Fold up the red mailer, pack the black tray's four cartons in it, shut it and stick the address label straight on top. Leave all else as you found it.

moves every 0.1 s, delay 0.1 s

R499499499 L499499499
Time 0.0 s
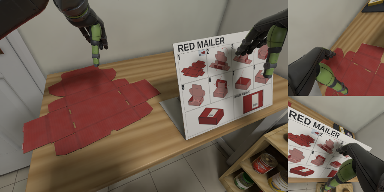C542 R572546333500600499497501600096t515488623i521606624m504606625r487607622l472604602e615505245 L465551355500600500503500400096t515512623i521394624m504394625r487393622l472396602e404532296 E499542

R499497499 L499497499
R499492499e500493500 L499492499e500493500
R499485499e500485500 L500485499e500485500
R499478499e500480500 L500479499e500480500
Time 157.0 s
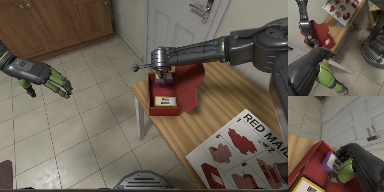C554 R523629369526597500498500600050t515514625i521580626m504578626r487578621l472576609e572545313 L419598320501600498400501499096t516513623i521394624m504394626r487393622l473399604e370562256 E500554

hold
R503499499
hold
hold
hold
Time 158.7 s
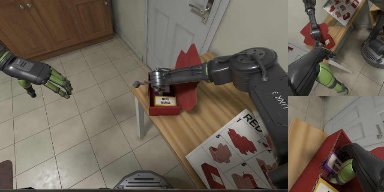C554 R523652369526596501497500600059t516509625i520584626m504583626r487582622l472582609e569563313 L419599320501600498400501499096t516513623i521394624m504394626r487393622l473399604e370562256 E500554

Ri501504500
Ri500499500
Rt500501500
R501495499
R501484499m500499500
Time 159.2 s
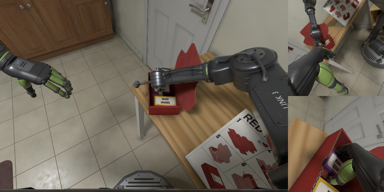C554 R523652369526596501497500600068t515505625i521588626m504588626r487588622l472590609e569562313 L419599320501600498400501499096t516513623i521394624m504394626r487393622l473399604e370562256 E500554

R501471499
R501458498
R501448498e510467499 Le500501500
R502445498500500501500e509465498
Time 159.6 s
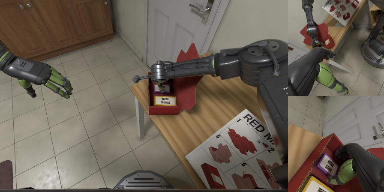C554 R523641369526597501497500600066t515506625i521588626m504587626r487588622l472590609e572556313 L419599320501600498400501499096t516513623i521394624m504394626r487393622l473399604e370562256 E500554

R505445498499501502500e513468495
R509446497499501502500e517470492
R512446496499501503500e518471490
R515448495498501504500e521472487
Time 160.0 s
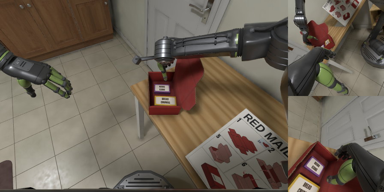C554 R525617369524597500498500600066t515506625i521588626m504587626r487588622l472590609e579540310 L419598320501600498400501499096t516513623i521394624m504394626r487393622l473399604e370562256 E500554

R519449493498502504500
R524450493498502505500
R529453492498502506500
R535458490498501507500
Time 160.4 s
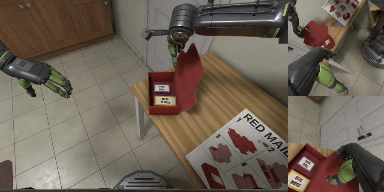C554 R533594366518598498500502600066t515506625i521588626m504587626r487588622l472590609e590529303 L419598320501600498400501499096t516513623i521394624m504394626r487393622l473399604e370562256 E500554

R540464489497501508500e536492472
R546472488497501509500e538498469
R550481487497500509500e539506467
R553492487497500509500
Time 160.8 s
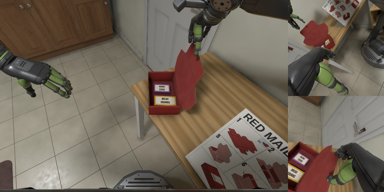C554 R549578362506600494502506600066t515506625i521588626m504587626r487588622l472590609e606526291 L419598320501600498400501499096t516513623i521394624m504394626r487393622l473399604e370562256 E500554

R554501487497500508500
R553508487498499508500
R552512486498499507500
R551516486498500507500
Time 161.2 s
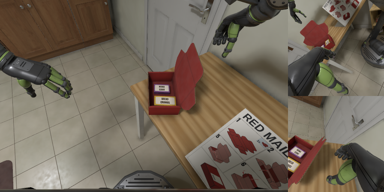C554 R571578357493599490500510599066t515506625i521588626m504587626r487588622l472590609e622534275 L419599320501600498400501499096t516513623i521394624m504394626r487393622l473399604e370562256 E500554

R549518486498500506500
R548521485498500506500e513513472
R548522484498500505500
R547523484498500505500
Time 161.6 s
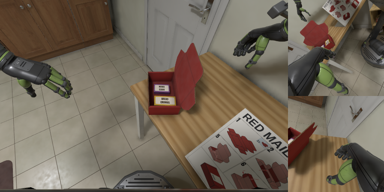C554 R593587351483598487499513599066t515506625i521588626m504587626r487588622l472590609e629542262 L419598321501600498400501499096t516513623i521394624m504394626r487393622l473399604e369562256 E500554

R545524483498501505500
R544524482499502504500
R544525481499502503500
R544525480498503502500
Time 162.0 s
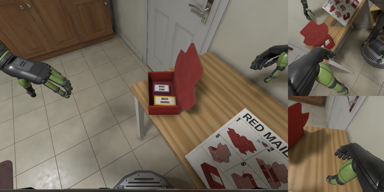C554 R613597343475596485499516599066t515506625i521588626m504587626r487588622l472590609e633548251 L419598321501600498400501499096t516513623i521394624m504394626r487393622l473399604e369562256 E500554

R543524478498504502500
R541524476499504502500
R540523474499505501500
R540521471499507500500
